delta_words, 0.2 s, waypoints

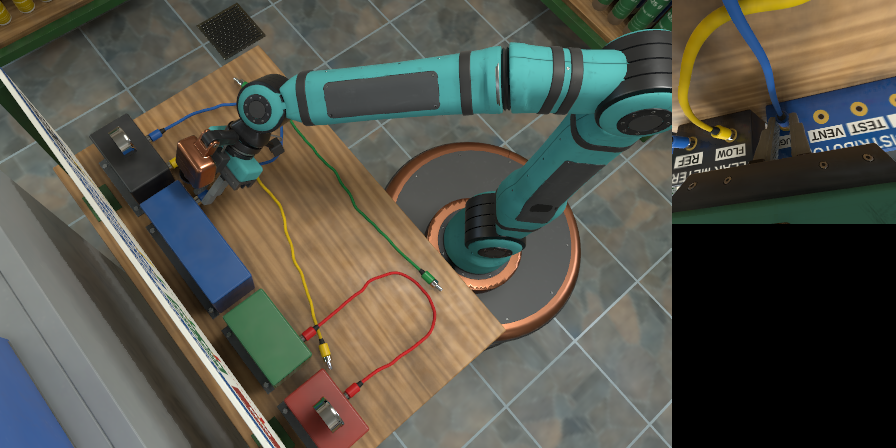R -168 941 375, -53 73 -43, 63 -1 -78, 15. Camera 990, 7 94 32, 100 -8 0

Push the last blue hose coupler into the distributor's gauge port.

R left 4 down 1 near 4 tipaway 0 close 15
